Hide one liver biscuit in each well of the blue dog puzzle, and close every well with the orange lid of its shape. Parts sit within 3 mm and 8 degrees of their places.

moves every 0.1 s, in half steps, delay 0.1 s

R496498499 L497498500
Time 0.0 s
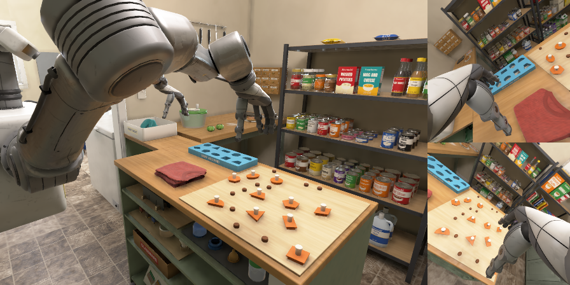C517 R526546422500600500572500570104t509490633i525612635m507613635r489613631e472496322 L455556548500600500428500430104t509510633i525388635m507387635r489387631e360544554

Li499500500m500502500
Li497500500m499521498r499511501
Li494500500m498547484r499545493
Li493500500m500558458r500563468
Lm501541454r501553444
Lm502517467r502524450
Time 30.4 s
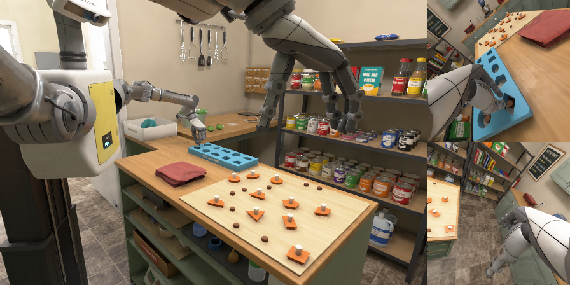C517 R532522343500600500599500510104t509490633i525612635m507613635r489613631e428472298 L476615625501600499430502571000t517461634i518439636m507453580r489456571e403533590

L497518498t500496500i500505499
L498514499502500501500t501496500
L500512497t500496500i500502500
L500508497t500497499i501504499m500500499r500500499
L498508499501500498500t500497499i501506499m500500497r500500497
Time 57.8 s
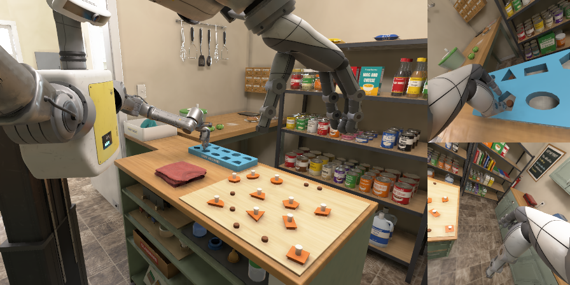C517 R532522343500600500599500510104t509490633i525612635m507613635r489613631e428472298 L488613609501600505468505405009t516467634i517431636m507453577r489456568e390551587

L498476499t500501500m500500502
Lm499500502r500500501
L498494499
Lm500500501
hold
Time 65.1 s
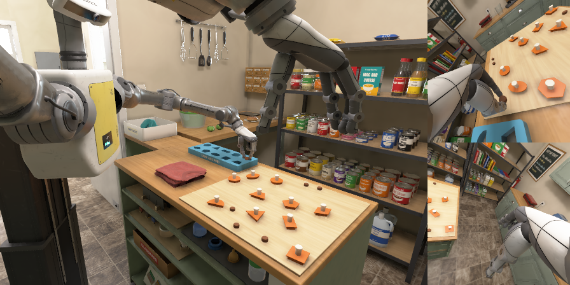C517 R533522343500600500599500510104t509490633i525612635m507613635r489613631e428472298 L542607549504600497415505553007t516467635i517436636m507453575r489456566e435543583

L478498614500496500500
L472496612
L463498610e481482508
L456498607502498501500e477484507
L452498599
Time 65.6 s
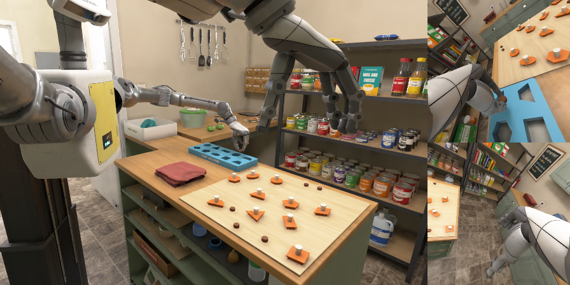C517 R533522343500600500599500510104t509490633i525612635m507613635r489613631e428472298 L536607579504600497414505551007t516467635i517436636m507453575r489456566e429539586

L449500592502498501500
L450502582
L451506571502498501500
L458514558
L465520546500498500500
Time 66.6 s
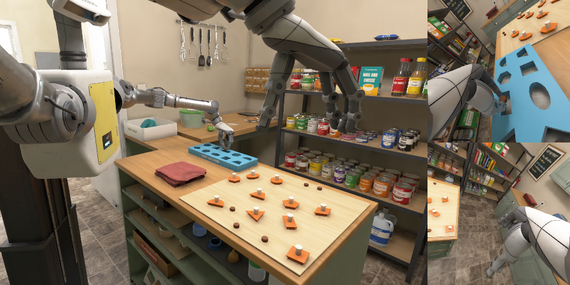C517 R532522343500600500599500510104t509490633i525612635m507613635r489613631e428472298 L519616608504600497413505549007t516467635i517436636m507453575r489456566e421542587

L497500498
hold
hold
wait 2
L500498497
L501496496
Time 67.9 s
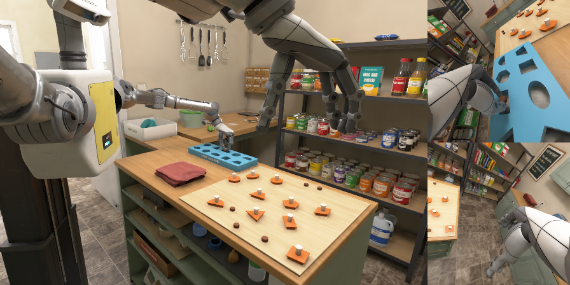C517 R532522343500600500599500510104t509490633i525612635m507613635r489613631e428472298 L519618608504600498413504549007t516467635i517436636m507453575r489456566e422543587

L500520500
L498510499
hold
hold
hold
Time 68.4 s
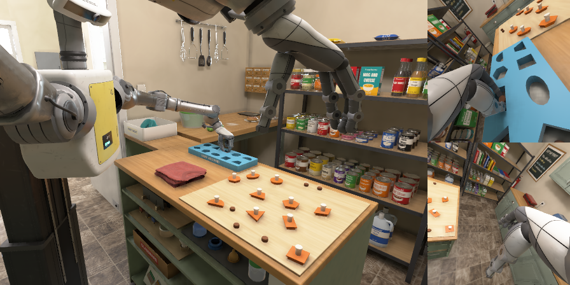C517 R532522343500600500599500510104t509490633i525612635m507613635r489613631e428472298 L519622609504600497413505549007t516467635i517436636m507453575r489456566e424545586

L498496496i500502499
L500494497t500499500i500501500
L498494499t500501500i500499500
hold
L497494498t500501500i500499500
Lt500501500i500499500
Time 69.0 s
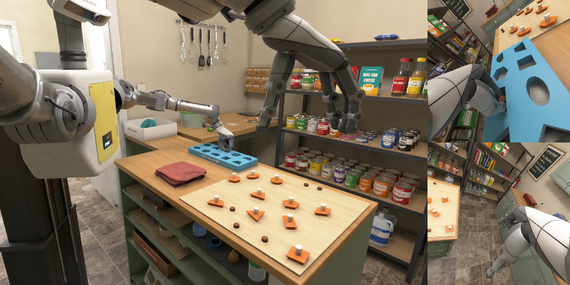C517 R532522343500600500599500510104t509490633i525612635m507613635r489613631e428472298 L519622608504600497413505549008t515469635i517435636m507453575r489456566e424545586

L498492499t499503500i499497500
L498490499i499497500
L498476499t500501500i499495500m500500502r500501502
L498462499t500498500r500501504
L497450498i500498500m500500502
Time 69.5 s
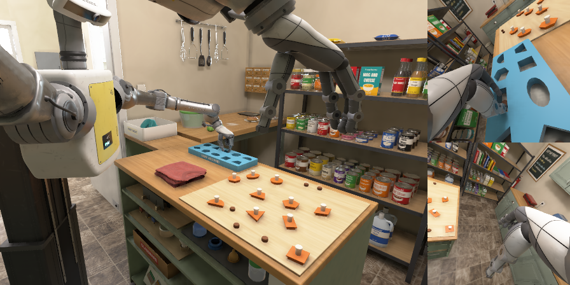C517 R533522343500600500599500510104t509490633i525612635m507613635r489613631e428472298 L519620608504600497413505549013t515471635i516432636m507453575r489456567e423544587

L497446498m499500502r500500503
L497456498m499500502
L500474497m500500502
L498488499m500500502
Lm500500502
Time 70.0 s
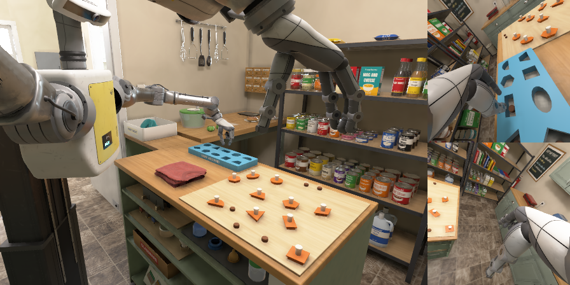C517 R532522343500600500599500510104t509490633i525612635m507613635r489613631e428472298 L519609608504600497413505549012t515469635i517430636m507453578r489456571e421538588

hold
hold
L498508503502502501500t501496500i500504500
L495518506502502504500t501493500i500507500
L495526506504504505500i501507500
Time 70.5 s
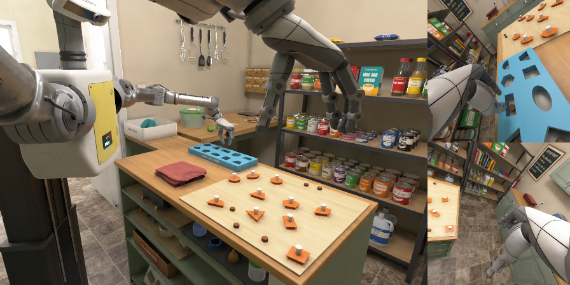C517 R532522343500600500599500510104t509490633i525612635m507613635r489613631e428472298 L519610609504600498413504550009t516467635i517432636m507453580r489456571e421538588

L496526505504504505500t501494500i501507500
L499526502503504502500t501494500i501507500
L498524499503504502500t501494500i501507500
L497522498t501494500i501506499
L498518499t500497499i500505499
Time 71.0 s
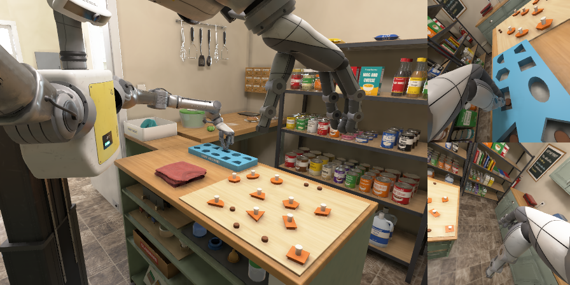C517 R532522343500600500599500510104t509490633i525612635m507613635r489613631e428472298 L518617610500600500415500553000t517458635i518443636m507453580r489456571e425543586

L498514499t501496498i501506498m500500498r500500498
L500512497m500500497r500500497
Lt501495499m500500497r500500497
Lm500500497r500499498
Li500504499r500499498
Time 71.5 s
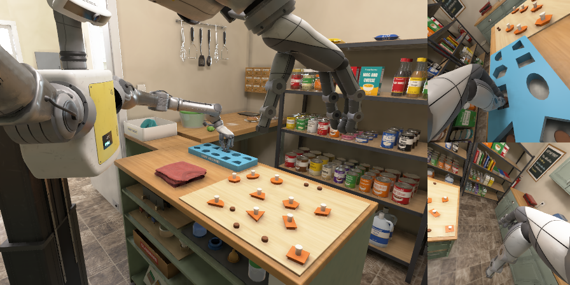C517 R533522343500600500599500510104t509490633i525612635m507613635r489613631e428472298 L519621610500600500415500553000t517457635i518445636m507453577r489456568e426545585

Lm500500498
L497498498
L498506499e511500499
L498512499
Lt501497499i501504499
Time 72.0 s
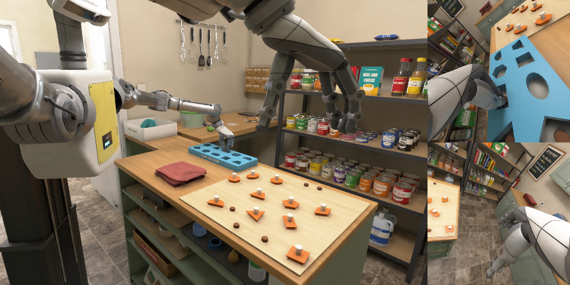C517 R532522343500600500599500510104t509490633i525612635m507613635r489613631e428472298 L518622610500600500415500553000t517457635i518444636m507453575r489455567e426545585

Lm500500501
L498500493
L500500490t500495499
L500500490i500504499m500500499
L499498494
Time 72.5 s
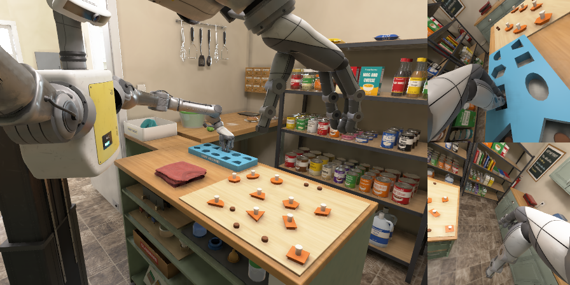C517 R532522343500600500599500510104t509490633i525612635m507613635r489613631e428472298 L519623609500600500415500553000t517457635i518445636m507453576r489455567e426545585

L498486499t500496499
L498468499i501504499m500500501r500500501
L498444499r500501501
L497430498m500500502
L497442498r500500501
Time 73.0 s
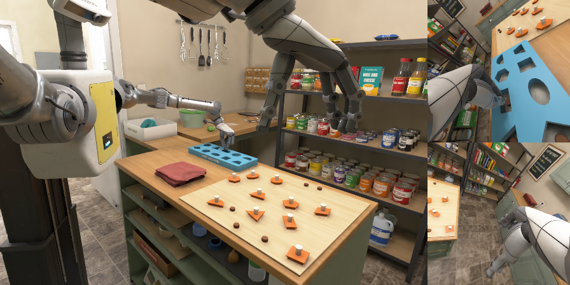C517 R533522343500600500599500510104t509490633i525612635m507613635r489613631e428472298 L519615609500600500415500553000t517457635i518444636m507453576r489456568e425542586

L497464498r500500501
hold
L500494500
hold
hold
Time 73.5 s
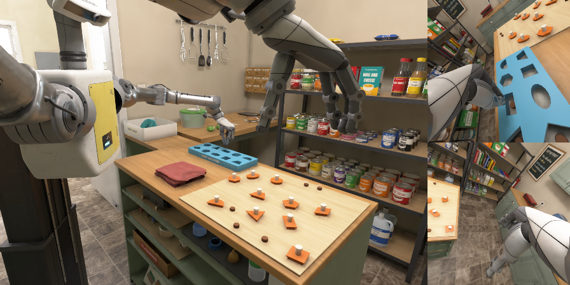C517 R533522343500600500599500510104t509490633i525612635m507613635r489613631e428472298 L519609609500600500415500553000t517457635i518444636m507453577r489456569e423538587

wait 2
Li500503499
hold
Lt500497498
Lt500498499i500501500m500500501
Lt501497499r500500501
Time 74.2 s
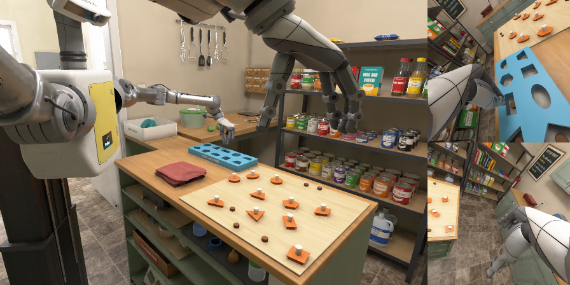C517 R533522343500600500599500510104t509490633i525612635m507613635r489613631e428472298 L519609609500600500415500553000t517458635i518445636m507453577r489456569e423538587

Lt501495498i501503499
L499498494m500500499r500500499
L504498478t500502499i500498500m500501500r500500499
L510498457500502500500t498512500i498486501m500500502r500500501
L517496432t497519500i498478500m500500503r500500503
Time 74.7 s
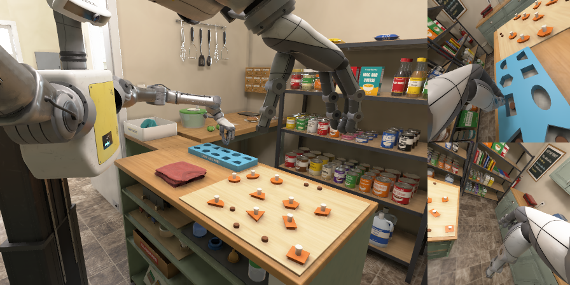C517 R532522343500600500599500510104t509490633i525612635m507613635r489613631e428472298 L519609608500600500415500553000t517457634i518444636m507453577r489456568e423538588

L523496411500502500500t497517500e499488502
L523496394498504499500e502488501
L524498387500506497500
L522496386500506497500t500501500
L519498386498508499500
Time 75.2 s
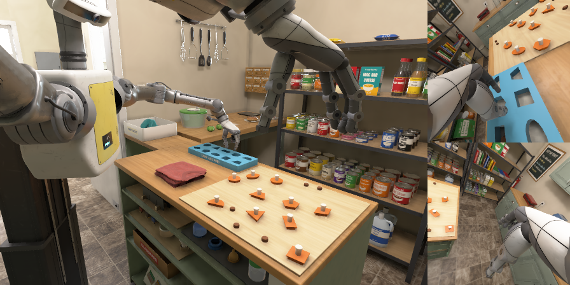C517 R532522343500600500599500510104t509490633i525612635m507613635r489613631e428472298 L525609585500600500417500555023t514477634i517422636m507453580r489456571e422535588

L516498387498510499500
L513498384498510499500
L510498382498510499500
L509498383497512498500t500499500e530518490
L506498384497514498500
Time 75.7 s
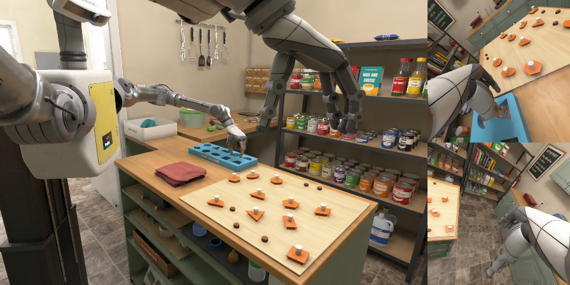C517 R533522343500600500599500510104t509490633i525612635m507613635r489613631e428472298 L529609555500600500421500562023t514477634i517422636m507453580r489456571e426538587

L502498386498514499500
L498500385498514499500
L496498384497516498500
L493498384497516498500
L490498384498514499500
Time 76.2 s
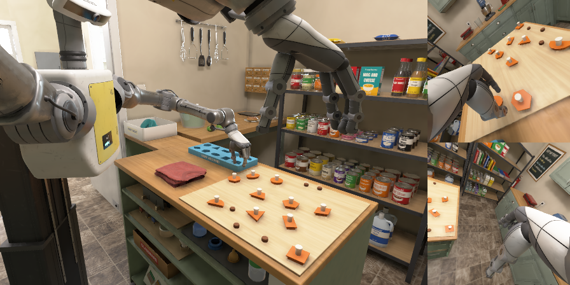C517 R533522343500600500599500510104t509490633i525612635m507613635r489613631e428472298 L530609524502600498430502571023t514476634i517422636m507453580r489456571e435545583

L488498385498514499500
L485498385498514499500
L481498387498512499500
L480498389498510499500
L476500393498510499500
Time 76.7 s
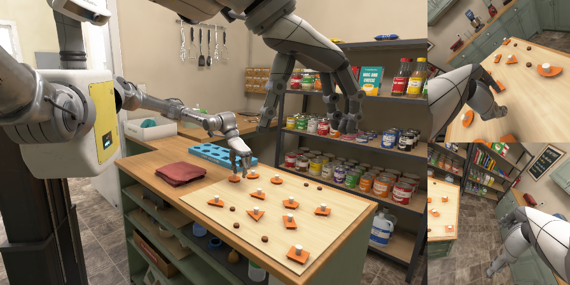C517 R533522343500600500599500510104t509490633i525612635m507613635r489613631e428472298 L527609494502600497439503579023t514476634i517422636m507453580r489456571e446555575

L477498399498510499500
L477498409498508499500
L478500417498506499500
L478502430
L479504441498504499500
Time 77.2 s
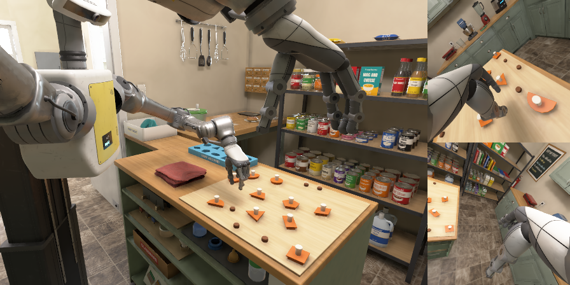C517 R533522343500600500599500510104t509490633i525612635m507613635r489613631e428472298 L521609469503600497445504584023t514476634i517422636m507453580r489456571e456566564

L484508452
L487514465
L490516480
L495516494
L497510500
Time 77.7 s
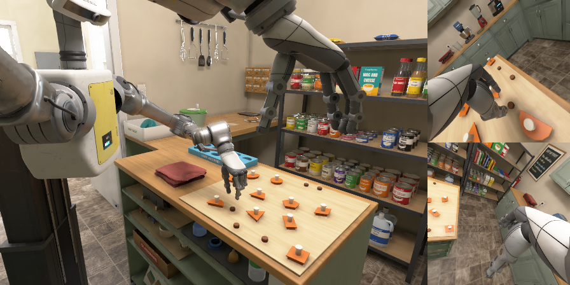C517 R533522343500600500599500510104t509490633i525612635m507613635r489613631e428472298 L517612457503600496447505585023t514476634i517422636m507453580r489456571e460573557

hold
hold
hold
L498500503
L498512503t500497500i499504500
L500534503t501496500i500505500
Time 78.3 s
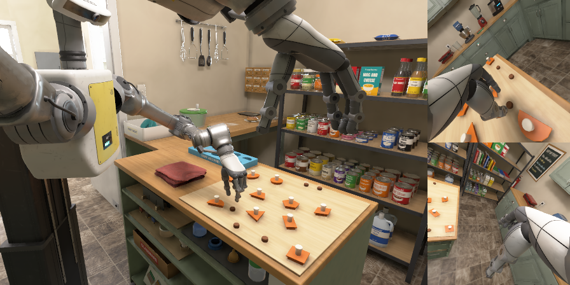C517 R533522343500600500599500510104t509490633i525612635m507613635r489613631e428472298 L517614457503600496447505585022t514476634i516422636m507453580r489456571e459574556

L500546503t501496500i500506500
L502548501t500496500i500506499
L500536500i500506500
L497520500500500500500t500497500i500505500
L497508500t500497500i500504500
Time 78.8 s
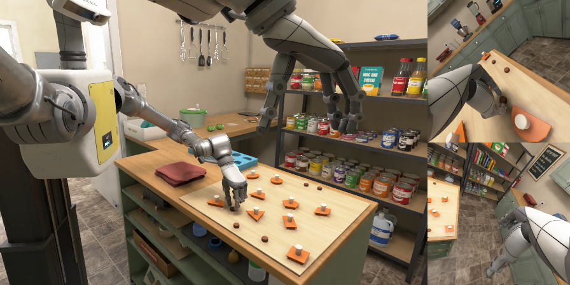C517 R533522343500600500599500510104t509490633i525612635m507613635r489613631e428472298 L518624457503600496447505585012t515470634i516431636m507453580r489456571e457579555

Lt501496500i501506500
Lt501496500
Lt501496500i501505500
Lt500498500i500503499
Lt500497499i500504498m500500498r500500498
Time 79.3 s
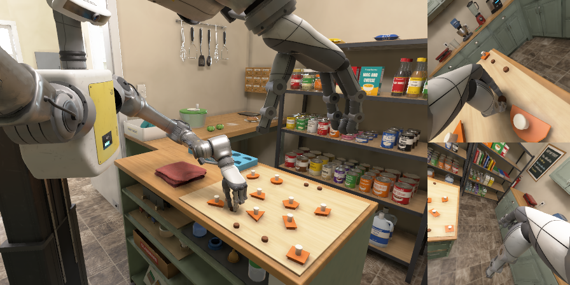C517 R533522343500600500599500510104t509490633i525612635m507613635r489613631e428472298 L518625457503600496447505585007t516467634i517435636m507453580r489456571e456579554

Lt500497499m500500497r500500497
Lm500500496r500500497
Lm500500497r500500497
L496500505
hold
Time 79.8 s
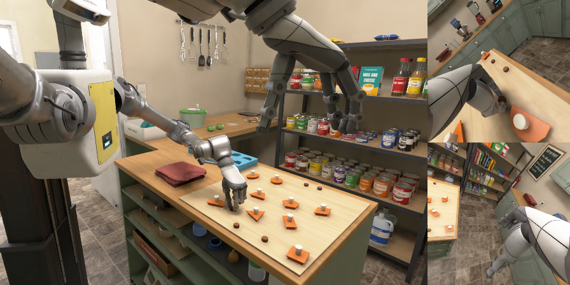C517 R533522343500600500599500510104t509490633i525612635m507613635r489613631e428472298 L518625457503600496447505585007t516468634i517436635m507453576r489456567e456579554

hold
hold
L498480503
L498456506
L506434522
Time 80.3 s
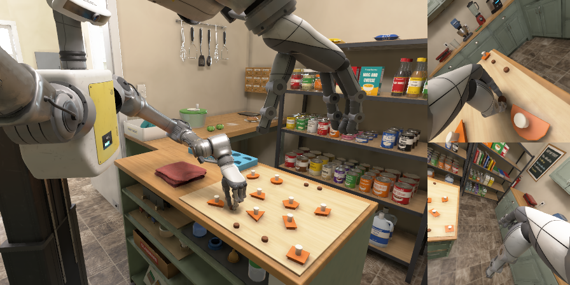C517 R533522343500600500599500510104t509490633i525612635m507613635r489613631e428472298 L518622457503600496447505585007t516468634i517436635m507453576r489456567e456578555

L514426544
L522434573
L525452595
L527476609
L526490613
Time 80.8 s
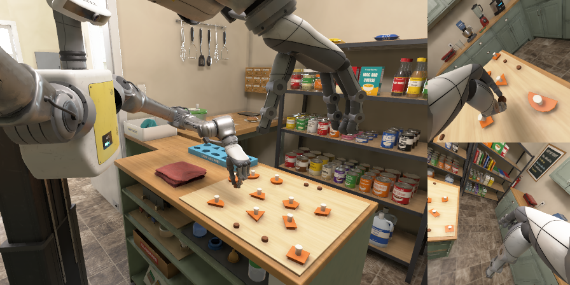C517 R533522343500600500599500510104t509490633i525612635m507613635r489613631e428472298 L523608474503600496447505585007t516468634i517436635m507453576r489456567e456564565

L521496617
L516498618
L511498617
L507500616
L500500616
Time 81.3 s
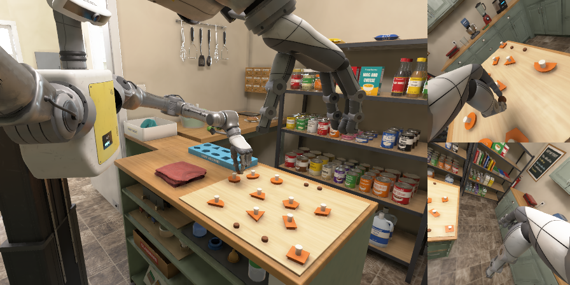C517 R533522343500600500599500510104t509490633i525612635m507613635r489613631e428472298 L528607504503600495447505585007t516468634i517436635m507453576r489456567e445550578

L496498618
L491498617e464466520
L485500615502498501500e467468517
L480498615
L475498615
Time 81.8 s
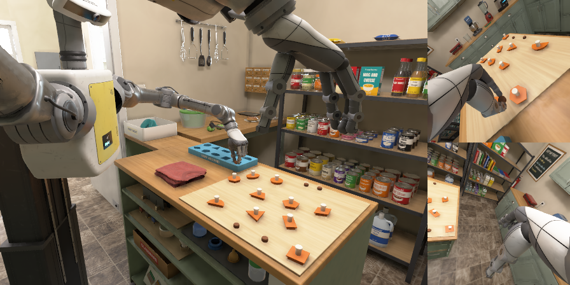C517 R533522343500600500599500510104t509490633i525612635m507613635r489613631e428472298 L527607534503600496446505584007t516468634i517436635m507453576r489456567e434540584

L469498612
L463500610
L459498610
L456498607
L453498600e475482506
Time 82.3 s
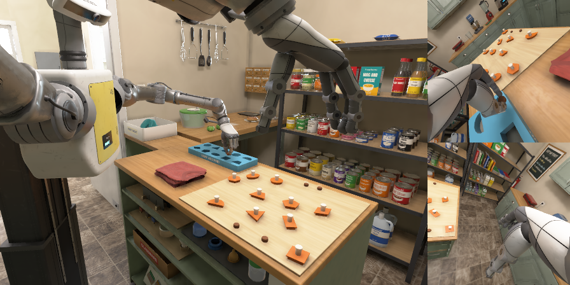C517 R532522343500600500599500510104t509490633i525612635m507613635r489613631e428472298 L519607564503600496446505584007t516468634i517436635m507453576r489456567e423535588

L453500595
L454502583
L457506573
L459516560502498501500
L468522548
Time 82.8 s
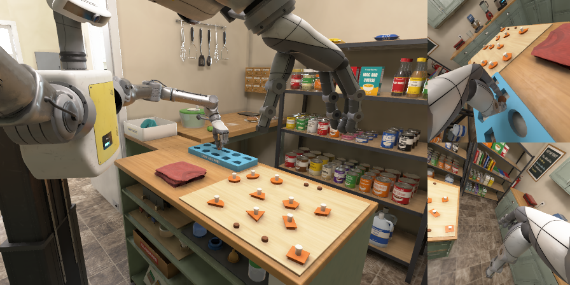C517 R532522343500600500599500510104t509490633i525612635m507613635r489613631e428472298 L508608587503600496446505584007t516468634i517436635m507453576r489456567e417532589

L476526535
L483528522
L490526510
L495520504500500500500
L497510498
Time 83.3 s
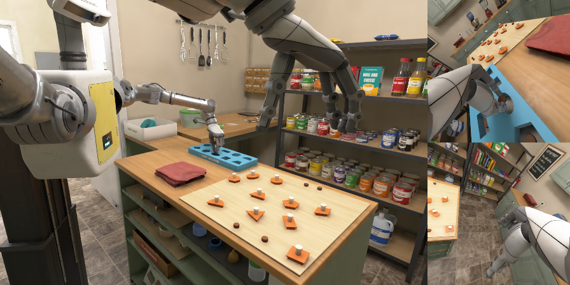C517 R533522343500600500599500510104t509490633i525612635m507613635r489613631e428472298 L503616594503600496446505584007t516468634i517436635m507453576r489456567e415536589

hold
hold
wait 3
L500496497
hold
hold
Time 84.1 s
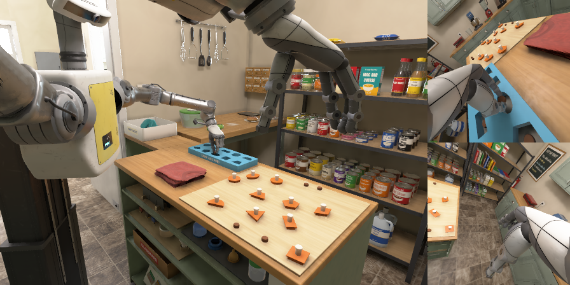C517 R532522343500600500599500510104t509490633i525612635m507613635r489613631e428472298 L503617594503600496446505584007t516468634i517436635m507453576r489456567e416537589

hold
L498510499
L498522499
L498526499
L497520500
L497512498
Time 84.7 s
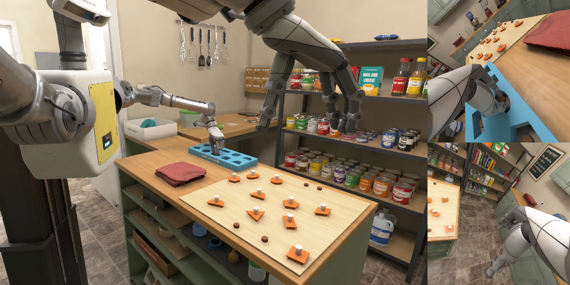C517 R532522343500600500599500510104t509490633i525612635m507613635r489613631e428472298 L503620594503600496445505584007t516468634i517436635m507453576r489456567e417540588

Le510496500
hold
hold
L498496499t500497499i500502500m500500499
Lt500499500i500501500
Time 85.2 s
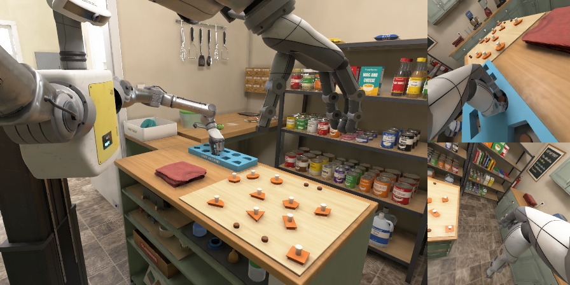C517 R532522343500600500599500510104t509490633i525612635m507613635r489613631e428472298 L503622594503600496446505584007t516468634i517436635m507453576r489456567e417540588

L498494499t500501500i500500499m500500501
Li500499499m500500501
L498494499t500501500
Lt500501500i500498501
L498494499t500502500i500498501
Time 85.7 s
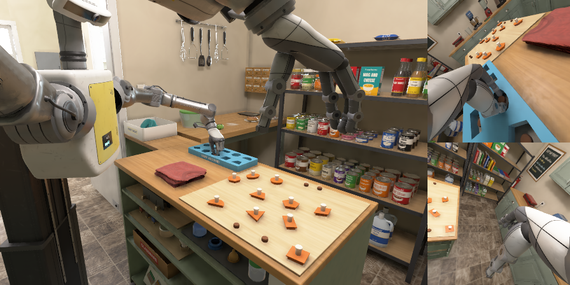C517 R532522343500600500599500510104t509490633i525612635m507613635r489613631e428472298 L503621594503600496446505584009t515469634i517435635m507453576r489456567e417539588

L498490499t500501500i500497500r500500501
L498476499i499497500m500500501r500500502
L497462498
L497450498t500499500m500500502r500500502
L497448498t500498500m500500502r500500502
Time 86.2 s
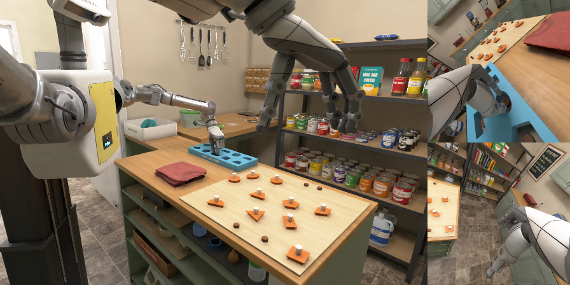C517 R533522343500600500599500510104t509490633i525612635m507613635r489613631e428472298 L503617594503600496445505584012t515470634i516431636m507452577r489456568e416536589

L498458499r500500502
L498474499m500500502
Lr500500501
L498494499
hold
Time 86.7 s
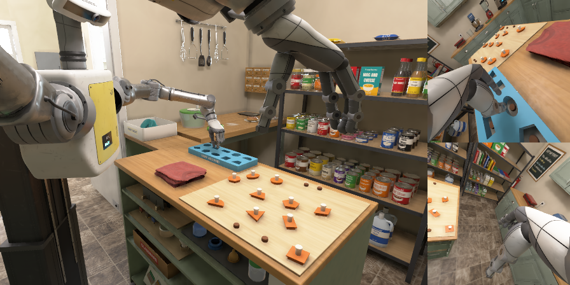C517 R532522343500600500599500510104t509490633i525612635m507613635r489613631e428472298 L503609594503600496446505584011t515468634i516431636m507453580r489456571e415532589

hold
L507498478t500501500i500499500
L516498457t499504500i500495500
L526498434t499508500i500492500
L532498416
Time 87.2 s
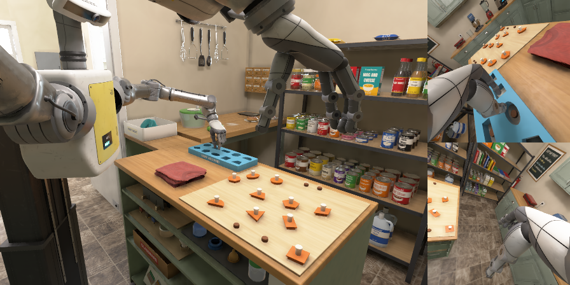C517 R532522343500600500599500510104t509490633i525612635m507613635r489613631e428472298 L506609588503600496446505584014t515471634i516428636m507453580r489456571e415532589

L534498400
L536496391e522504497
L534496390e528504496
L532496389
L531498388
